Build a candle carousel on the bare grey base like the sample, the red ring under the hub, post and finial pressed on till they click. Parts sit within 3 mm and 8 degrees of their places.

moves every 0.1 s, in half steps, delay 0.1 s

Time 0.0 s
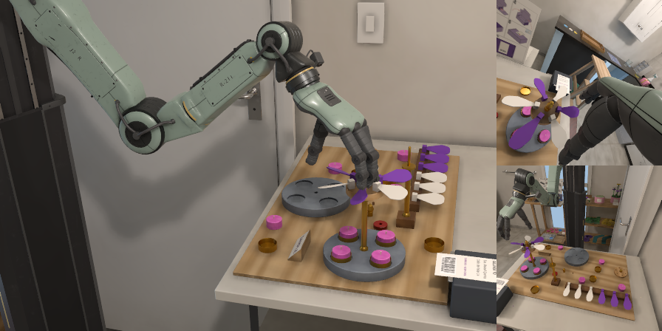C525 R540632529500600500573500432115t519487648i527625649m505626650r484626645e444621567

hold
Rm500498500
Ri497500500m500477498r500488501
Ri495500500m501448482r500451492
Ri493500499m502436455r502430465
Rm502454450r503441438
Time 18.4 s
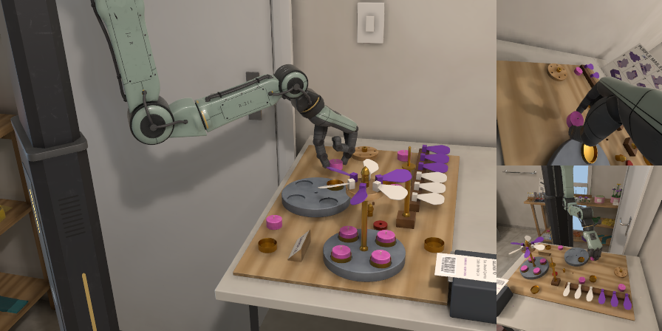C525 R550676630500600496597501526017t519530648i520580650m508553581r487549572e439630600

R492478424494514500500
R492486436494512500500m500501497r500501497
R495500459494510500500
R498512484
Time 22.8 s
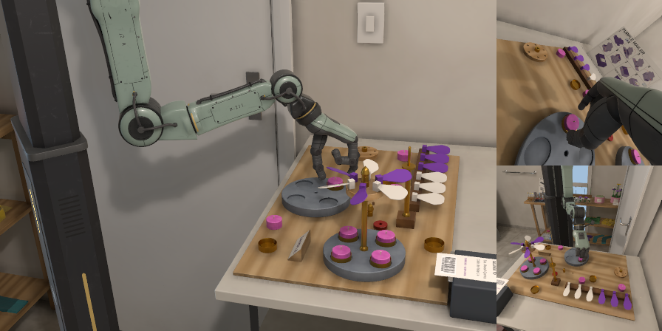C525 R550675614500600490599501512034t520519648i520593649m508552589r486548579e435630599

R577492526505496502500t500499500
R591510529507498502500
R596514531509496501500
R591514529509496501500m500500501
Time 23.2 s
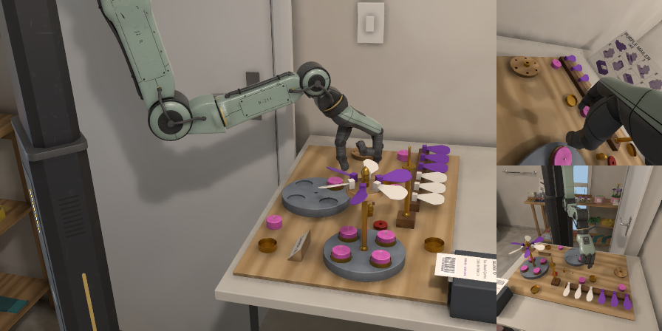C525 R564674619499600494599502515036t520518648i520594650m508552589r486548580e451628602

R581516526506498500500
R564518520506498498500
R535520512504498499500
R510518503
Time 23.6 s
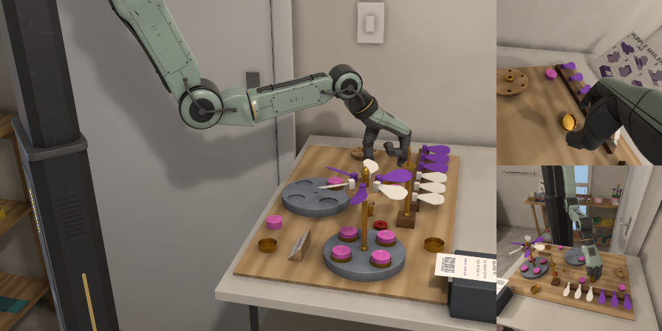C525 R582677625498600499598502517036t520518648i520594650m508552590r486548580e469623604

R500510500
hold
hold
hold
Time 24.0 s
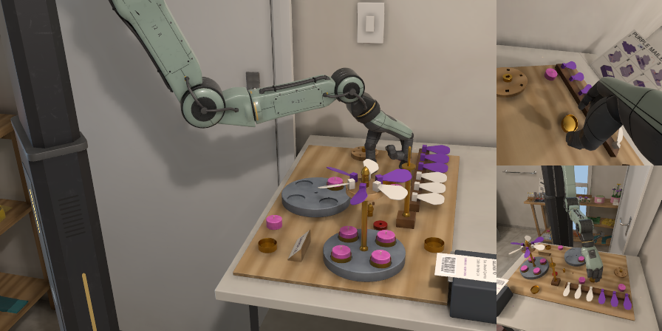C525 R583680625498600499598502518036t520518648i520594650m508552590r486548580e470623604

hold
hold
R498514501t500501500i500499500
R500528500t500504500i500496500
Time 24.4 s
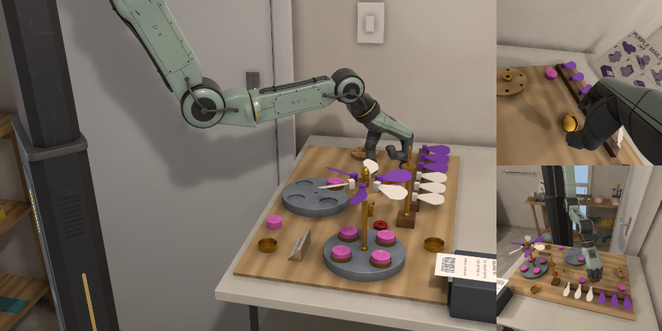C525 R584680626498600499598502518036t520518648i520594650m508552590r486548580e470623604

R499534498t500505500i500495500
R501530497i500495500
R499520498t500504500i500495500
Ri500495500
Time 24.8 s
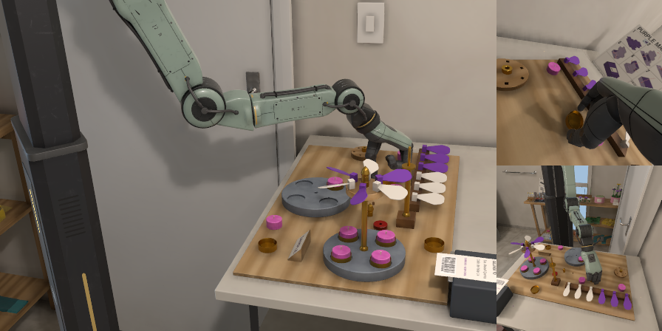C525 R584687625498600499598502518029t520522648i520589650m508552590r486548580e470623604

Rt500503500i500495500
Rt500503500i500495500
Rt499504500i500495500
Rt499500500i500499500
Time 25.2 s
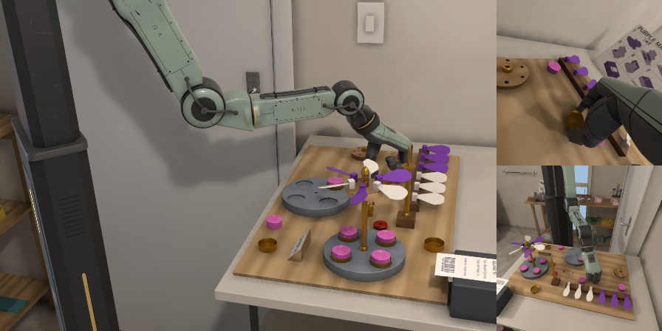C525 R583687625498600499598502518024t520525649i520584650m508552590r486548580e470623604

Rt500504500i500495499m500500499r500500499
R500498500t501508499i501492498m500500496r500500496
R497486499500502500500t501510498i501490498
R492470495500504500500m500500496r500500496
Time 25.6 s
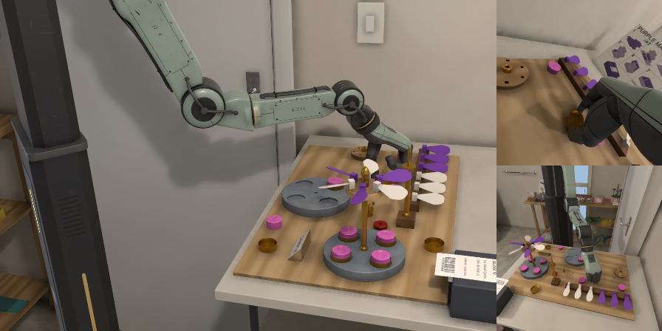C525 R583687625498600499598502517022t519526649i520583650m508552587r486548577e470623604

R470462479497514499500t501511498i501489498m500500496r500500497
R449462462496524500500m500500496r500500497
R436468452494530500500m500500496r500501497
R432472447494534500500
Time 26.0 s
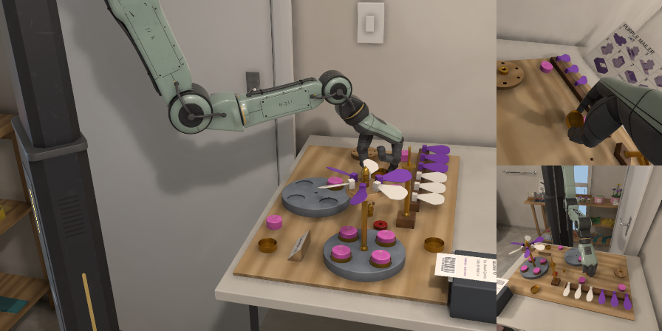C525 R576679619499600498600501505022t519526648i520582650m509552582r487548573e463626603

R430480448494534502500m500500496r500501497
R432486447493534503500
R432490447493534503500m500500497r500501497
R432494447493534503500m500501498
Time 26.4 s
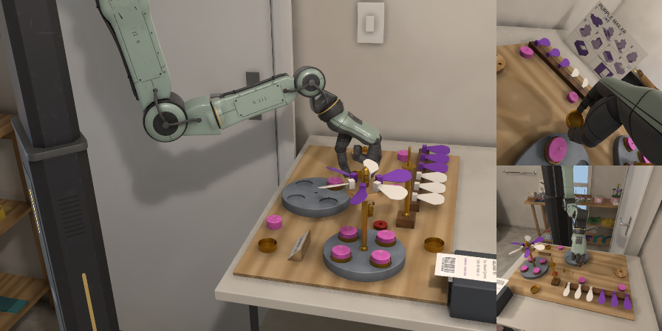C525 R561674608498600494598501479022t519526648i520582650m509552578r486550570e449629601

R432502447493534503500
R432508447493534503500m500502499r500502499
R441510452493530505500
R453508462493524505500
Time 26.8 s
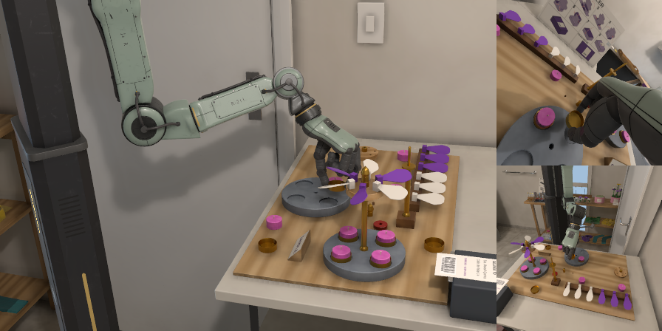C525 R545675596494599491589501455023t519526648i520582650m509554576r486551568e437630599

R469506476495516504500
R485504489499508503500
R494502496
R499502498498500501500
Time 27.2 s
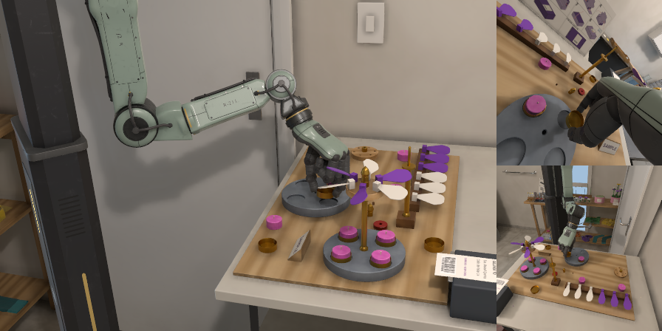C525 R540676591491599490584502446023t519526648i520582650m509555576r486552567e432630599

R500500500
hold
hold
hold
R507510506
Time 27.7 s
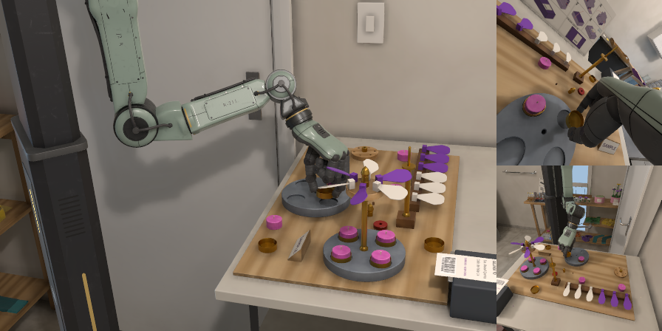C525 R540676591491599489584501446023t519526648i520582650m509555576r486552567e432630599

R511520513
R511522511
R507520508
R505512507
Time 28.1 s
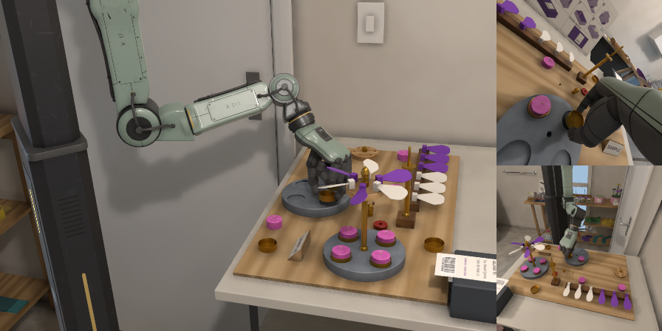C525 R541679593491599489584502446023t519526648i520582650m509555576r486552567e434630599

R504504505
hold
R501502502
hold
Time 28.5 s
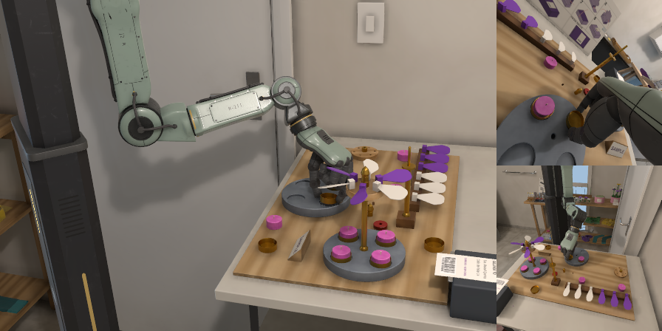C525 R542681594491599489584502446023t519526648i520582650m509555576r486552567e435630599

hold
R501500502t502508499i501492498
R501500504t501503500i501497500
Rt500499500i500501500
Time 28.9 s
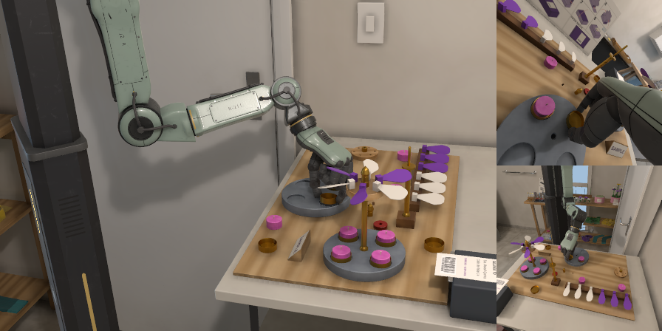C525 R542681594491599489584501446023t519526648i520583650m509555576r486552567e434630599

hold
Rt500499500i500501500
Rt500499500
Rt500497500i499503500
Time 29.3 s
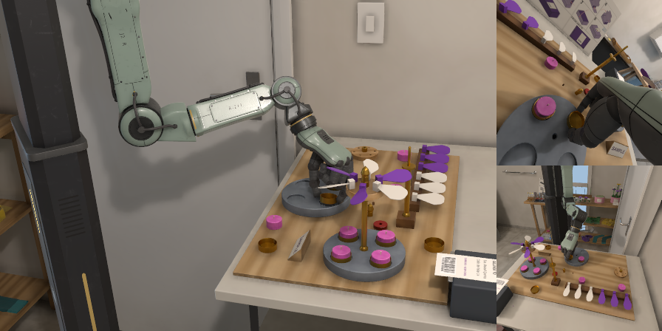C525 R542681595491599489584501446026t518524649i520584650m509555576r486552567e435630599

Rt501495500i500508500m500499504r500498503
Rt501497500i500508499m500498508r500497507
Rt501500500i500504500m500498509r500497508
R500498500t500501500m499499508r500498507
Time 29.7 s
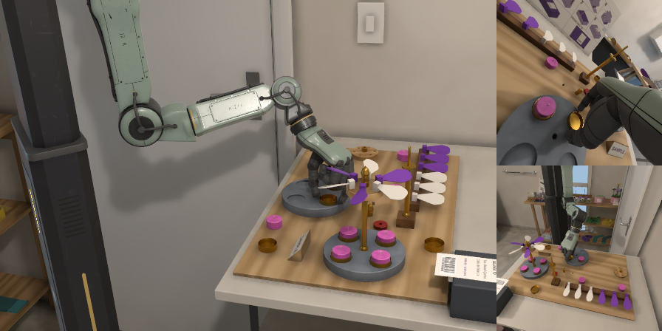C525 R542681595491599489584502446032t519521649i520591650m509553580r487550571e435630599

R499482498t500497500i500503500m499500505r500499505
R497464497500498500500m500500503
R486442486502490499500m500500502r500500502
R472424472504482499500
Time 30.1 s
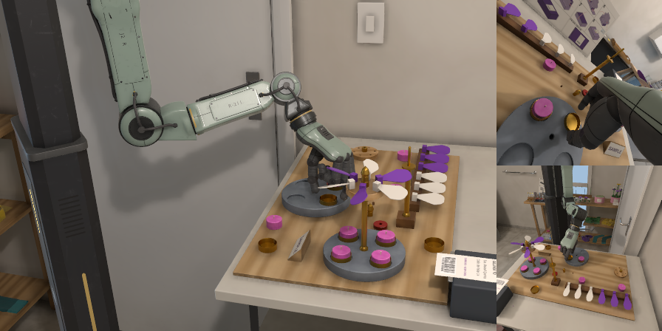C525 R542677594491599489585501447035t519519649i520594650m508552588r487548578e435630599

R461418460504474499500
R454422454504470499500
R451430452504468499500
R451438452504466500500
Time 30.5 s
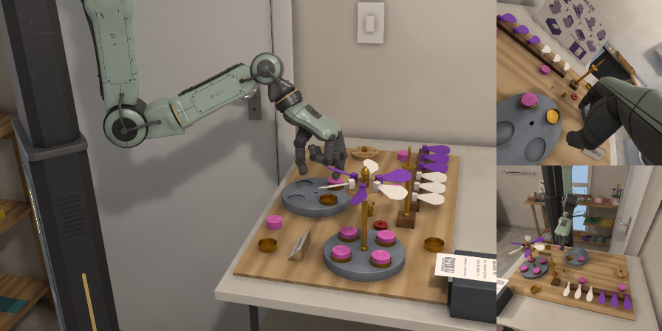C525 R534660587495599491593501463036t519518649i520595650m508552589r487548579e426630599

R453458452504468500500
R456476453504470500500
R457494455504470500500
R457510457503470501500
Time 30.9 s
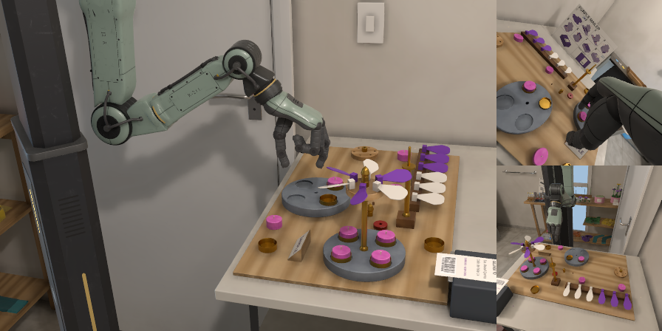C525 R524650576498600493599501487036t519518649i520595650m508552589r487548579e421629603

R458524458503470501500
R457542457503470501500
R457560455505470502500
R456570453505468502500
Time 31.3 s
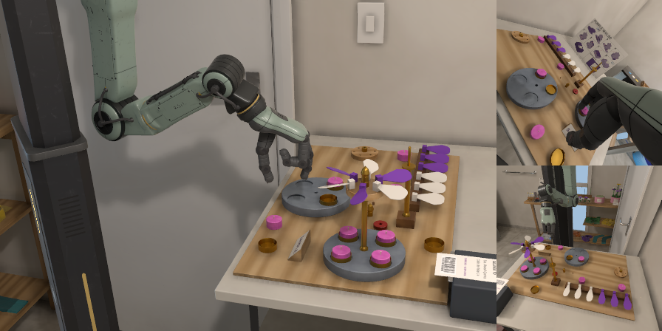C525 R515655567499600496599501511036t519518649i520595650m508552589r487548579e421629608

R456576453503468503500
R463576461501474502500
R472572472501482502500
R486552486501490502500
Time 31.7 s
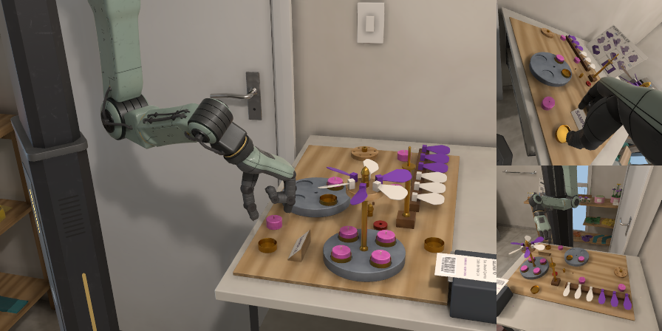C525 R505672557499600499594501533036t519518649i520595650m508552589r487548579e425629608

R496532495
R499514498
hold
hold
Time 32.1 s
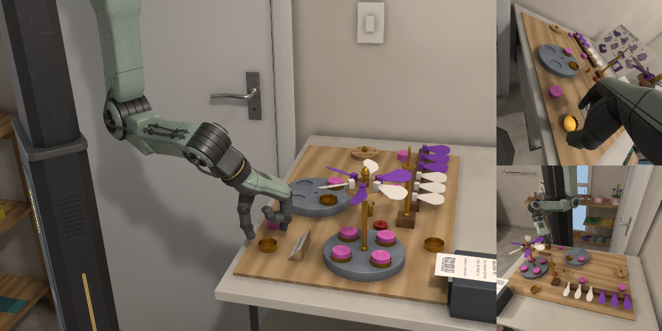C525 R504680555499600500593501537036t519518649i520595650m508552589r487548579e426630607

hold
hold
R500514500t500504500i500497500
R500530500t500506500i500495500
R499534498500498500500
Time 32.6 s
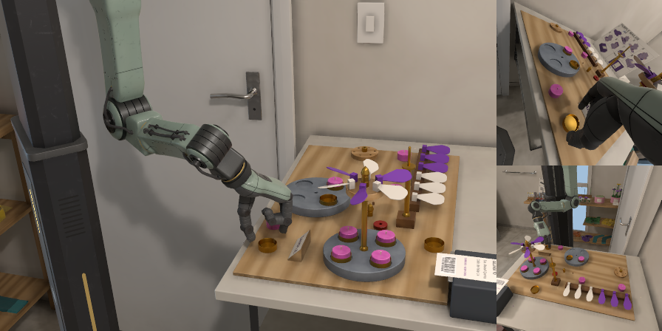C525 R503682555498600500593502537033t519520649i520593650m508552589r487548579e426630608

R499530498t500504500i500495500
R501518497t500503500i500495500
R500506500t500503500
Rt500503500i500495500
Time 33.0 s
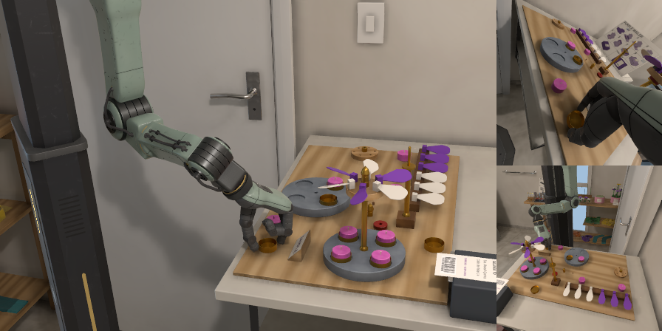C525 R504687555499600500592502538025t519525649i520587650m508552589r487548579e426630607

Rt500504500i500495500
Rt500504500
Rt500502499i500498499
R500498500t501506499i501494499m500500498r500501498
R501486502500496500500t501510498i501490498m500500496r500500496
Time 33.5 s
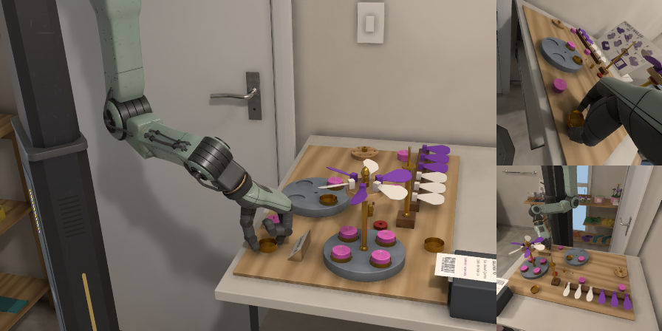C525 R503687555499600500592502538022t519527649i520585650m508552589r487548579e426630607

R504472505501492502500
R514464525503484503500t501510498i501490498m500500496r500500497
R524466546508476503500m500500496r500500497
R536476565508472503500m500500496r500500497
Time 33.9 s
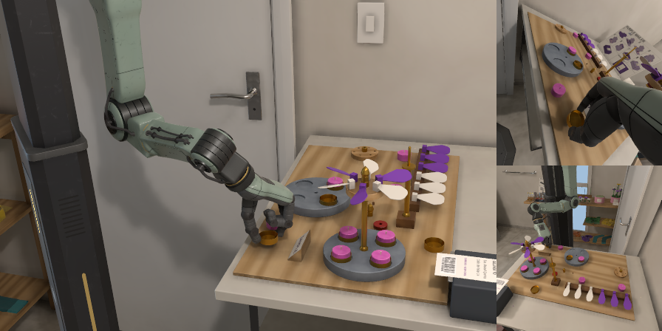C525 R504683556498600500591502542021t519528648i520584650m508552585r487548576e427630606

R543488578508472503500m500500496r500501497
R544492586508472503500m500500496r500501497
R546492585508472503500
R545492583508472503500m500501497r500501497
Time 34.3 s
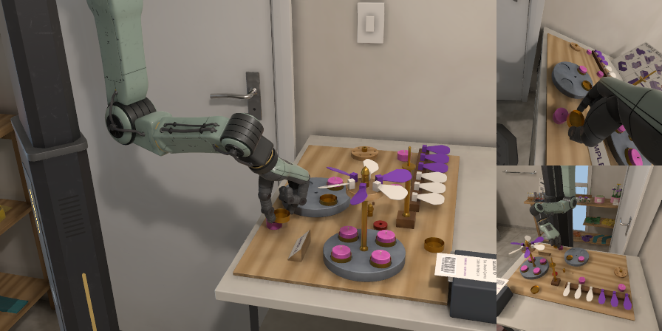C525 R513678574494600504578502562021t519528648i520584650m508552580r486549571e429630602

R545494581506472504500
R542494574506474504500
R535494563507478502500m500501499r500502499
R523496543504486500500
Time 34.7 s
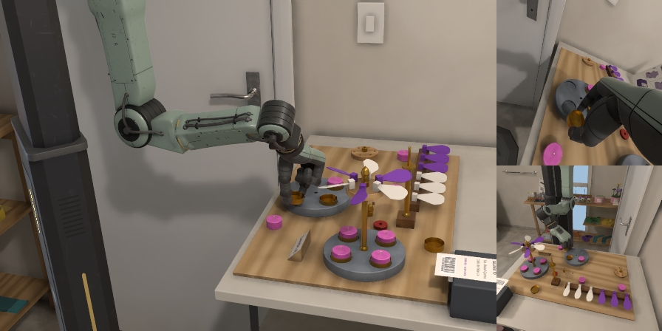C525 R522677589489599505565503576021t519528648i520584650m508553577r486550569e436630597

R511498524503494501500
R504500509503498501500
hold
hold
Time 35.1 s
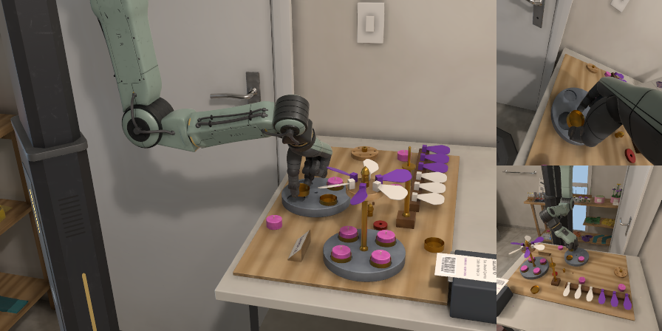C525 R526676598487599506558502582022t519528648i520584650m508554576r486552568e440630596

hold
hold
R492508507
R484516513
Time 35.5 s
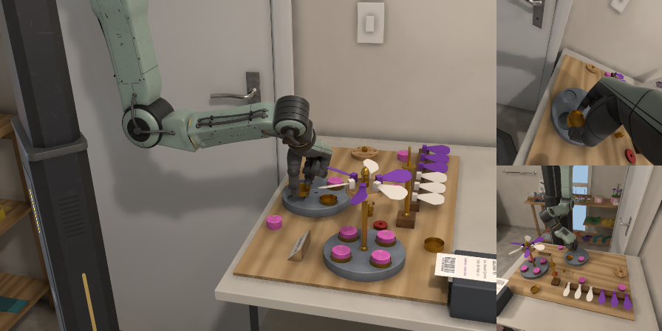C525 R526677598487599507558502582022t519528648i520584650m508554576r486552568e440630596

R484522513
R490522508
R498514501
R505506496
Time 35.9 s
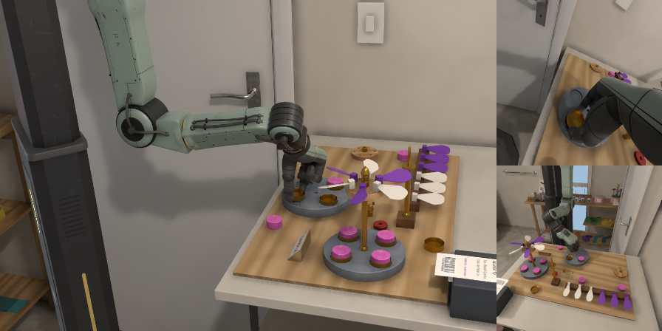C525 R523681600487599507558502582022t519528648i520584650m508554576r486552568e436630598

hold
hold
hold
R502500499t500505499i501495499
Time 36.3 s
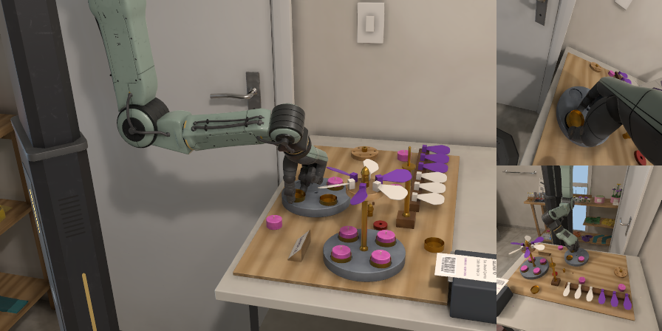C525 R524681600487599507558502582022t520528648i520584650m508554576r486552568e437630597

R504500499t501500500i500499500
Rt500499500i500501500
hold
Rt499500500i500501500
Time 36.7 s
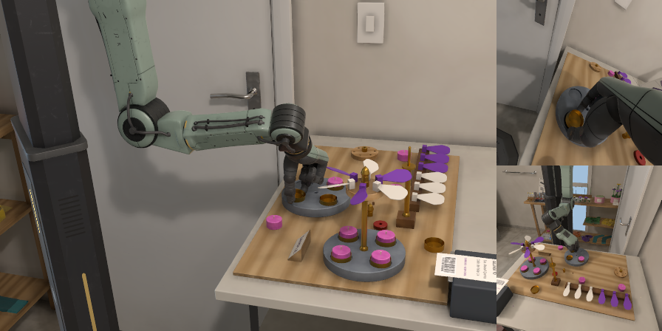C525 R524681599487599507558502582024t521526649i520585650m508554576r486552568e437630597

Rt499499500i500501500
Rt500496500i500504500
Rt500496500i500505500m500499505r500498505
Rm500498509r500497508
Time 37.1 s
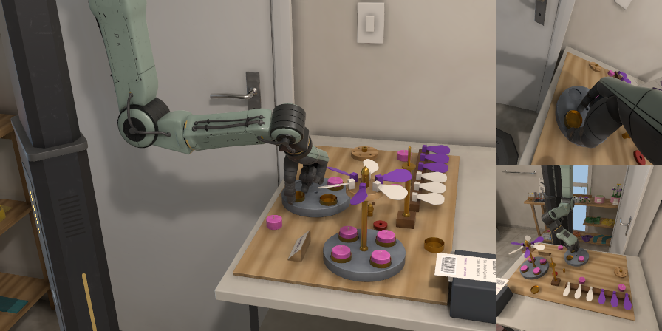C525 R524681599487599507558502582028t520524649i520588650m508554576r486552568e437630597

Rt499500500i499500500m500498509r500497508
R500490500t500498500i500502500m500500507r500499506
R497476499i500502500m500501505r500500504
R487468484499498496500t500498500m500500503
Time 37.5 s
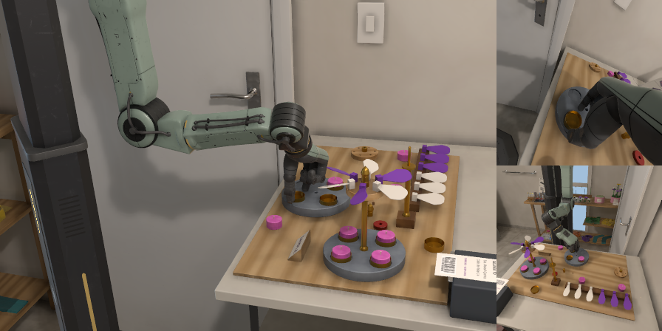C525 R524680599487599507558502581030t520522649i519591650m508552587r487549578e437630597

R471470464495498493500m500500502
R456480446495498491500
R444494434492496490500
R446506433492496490500
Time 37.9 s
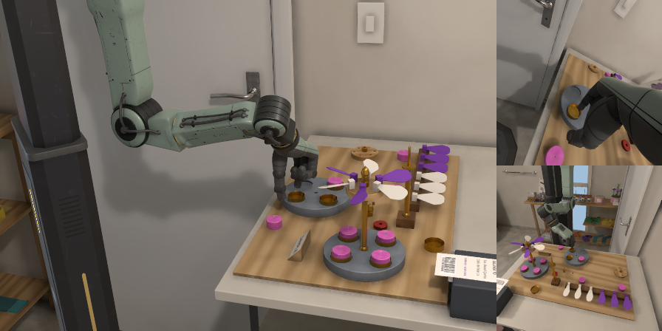C525 R517674590493600504557501582032t520521649i520592650m508552589r487549579e433630599

R453514441493496492500
R469516458494496496500
R486518480
R496514495498500501500
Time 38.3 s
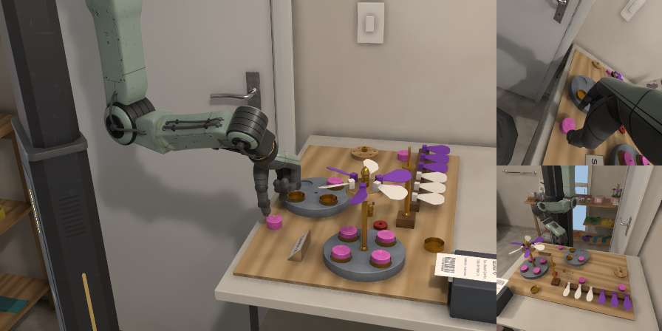C525 R509677579499600499555501584032t520520649i520592650m508552589r487549579e429630602

hold
hold
hold
hold
R500516500t500502500i500498500
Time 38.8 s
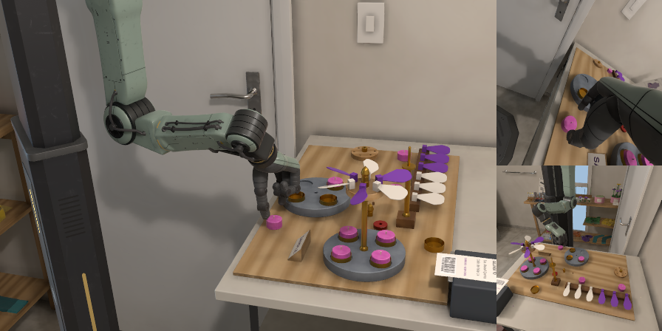C525 R508678579499600499555502584032t520520649i520592650m508552589r487549579e428630602

R500530500t500505500i500495500
R500534500
R499532498t500504500i500495500
R499520498t500504500i500495500
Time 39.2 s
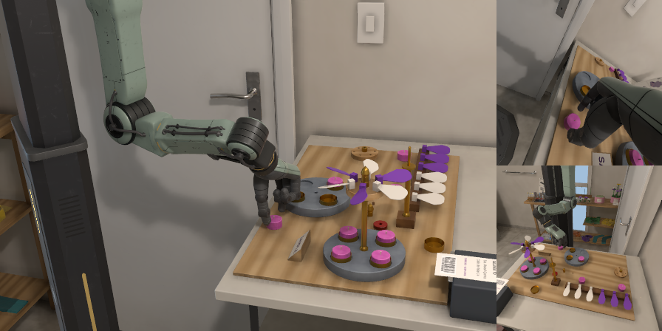C525 R508684579499600499555502584027t520524649i520588650m508552589r487549579e428630602

R500506500i500495500
Rt500504500i500495500
Rt500504500i501495500
R500496500t500504500i501495500
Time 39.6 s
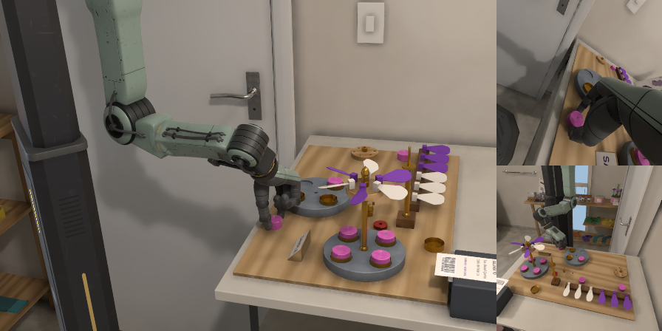C525 R508686578499600499555502584020t520528649i520583650m508552589r487549579e428630602

R500484500499500498500t500502499i500497499
R505468502499502496500t500506498i500494498m500500497r500500498
R523454510497508497500t501510498i501490498m500500496r500500496
R544446519497512497500i501491498
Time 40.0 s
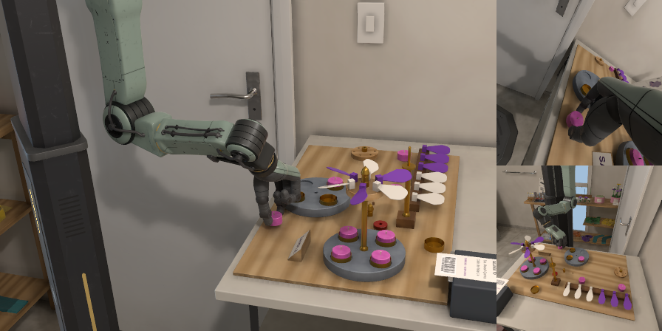C525 R509682579500600498556501583019t520529648i520581650m508552589r487549579e427630603

R567460528496512495500m500500496r500500497
R583480532498512494500i501490498m500500496r500500497
R590492534498512494500i501491498m500500496r500500497
R590496534497512493500t501510498m500500496r500501497
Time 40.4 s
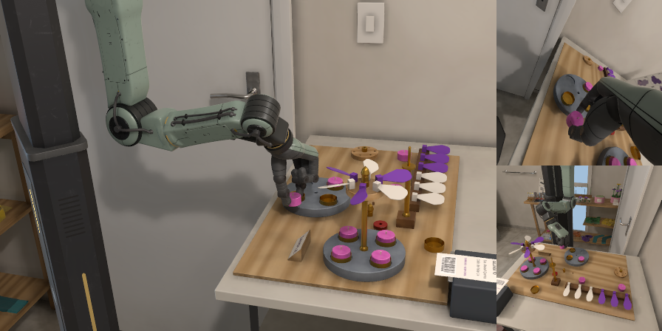C525 R523674584503600495563502578018t520530648i520581650m508552583r487549574e431630600

R581496533497510493500m500500496r500501497
R567494528498508494500
R546496519499506496500m500501497r500501497
R525500510
